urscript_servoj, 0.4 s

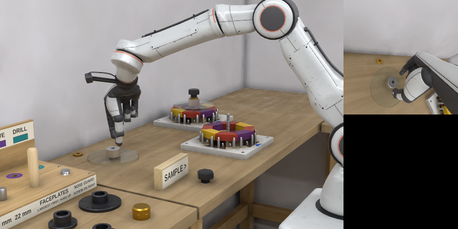R joints -11 28 83 -54 61 56, 762 47 72, 0 0 -100, 75 -67 0, 35, tips 21 28 177, 22 106 178, 9 62 105, -14 57 94, -30 55 85. Torso joints 398. Base. Camera -227 1308 503, 52 -83 -22, -85 -53 -1
servoj([-0.2004, 0.4897, 1.4410, -0.9430, 1.0576, 0.9817])
rq_move(190)
set_thumb([0.021, 0.028, 0.177])
set_index([0.022, 0.106, 0.178])
set_middle([0.009, 0.062, 0.105])
set_ring([-0.014, 0.057, 0.094])
set_little([-0.030, 0.055, 0.085])
set_torso([0.398])
set_base([0.000, 0.000, 0.0000])

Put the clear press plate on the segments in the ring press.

servoj([-0.2141, 0.5172, 1.4174, -0.9455, 1.0613, 1.0018])
set_index([0.021, 0.105, 0.178])
set_middle([0.009, 0.061, 0.105])
set_ring([-0.014, 0.057, 0.093])
set_little([-0.030, 0.055, 0.084])
set_base([0.000, 0.000, 0.0002])
